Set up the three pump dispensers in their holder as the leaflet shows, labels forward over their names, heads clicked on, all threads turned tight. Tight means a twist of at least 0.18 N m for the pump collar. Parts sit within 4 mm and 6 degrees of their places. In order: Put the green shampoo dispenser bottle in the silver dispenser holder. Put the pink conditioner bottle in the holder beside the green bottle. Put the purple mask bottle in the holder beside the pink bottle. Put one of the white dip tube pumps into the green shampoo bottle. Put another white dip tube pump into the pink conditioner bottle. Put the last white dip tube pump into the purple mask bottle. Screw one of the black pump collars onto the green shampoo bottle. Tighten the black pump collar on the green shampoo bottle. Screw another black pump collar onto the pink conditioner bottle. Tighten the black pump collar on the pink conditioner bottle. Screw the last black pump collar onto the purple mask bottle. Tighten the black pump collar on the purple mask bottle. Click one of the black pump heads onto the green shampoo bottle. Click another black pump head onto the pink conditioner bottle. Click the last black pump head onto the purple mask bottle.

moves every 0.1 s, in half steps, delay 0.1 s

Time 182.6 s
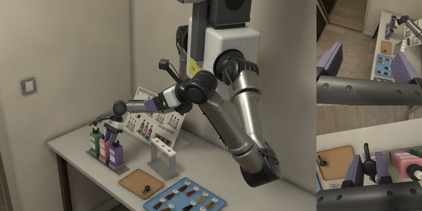C528 R437773677469589468428501570025e534726695 L500633514436551557565497576094e579675485

R453460589502502500500
R465474586502504500500
R484492569
R501510546e502492528
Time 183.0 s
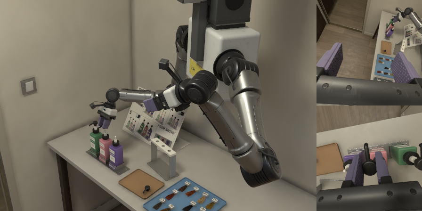C528 R428765696469590469430500571025e524723705 L500633514436551557565497576094e579675485

R507524522
R504526508
hold
R500504498
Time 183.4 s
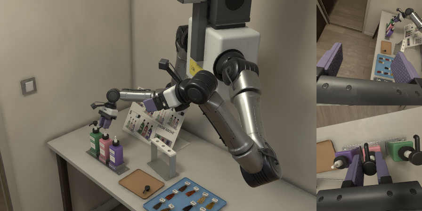C528 R429770700469590469430500571025e524722709 L500633514436551557565497576094e579675485

hold
hold
R500504500500502500500
R498508502
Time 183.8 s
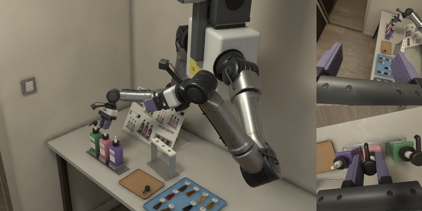C528 R428770700469590469430500572025e524722708 L500633514436551557565497576094e579675485

R498512502500502500500
R500512502
R500514500
R500516500
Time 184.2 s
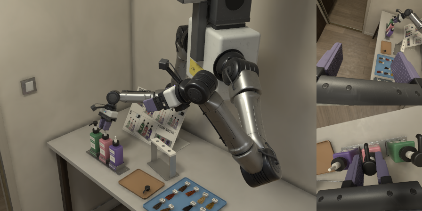C528 R428772700468590469431500572025e524722708 L500633514436551557565497576094e579675485

R502522498
R506530498500500500500
R508534498
R510536497
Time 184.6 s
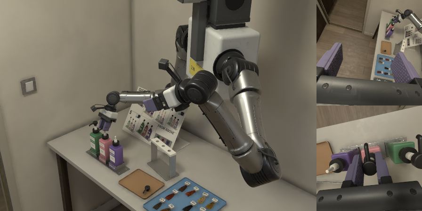C528 R428774701467589469431500572025e524722707 L500633514436551557565497576094e579675485

R510536495
R508528496
R506522496
R506514496
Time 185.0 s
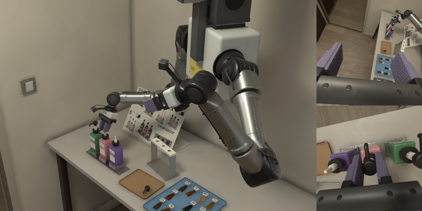C528 R428774701467589469431500572025e524723707 L500633514436551557565497576094e579675485

R504508496
R500502498
R500500498
hold
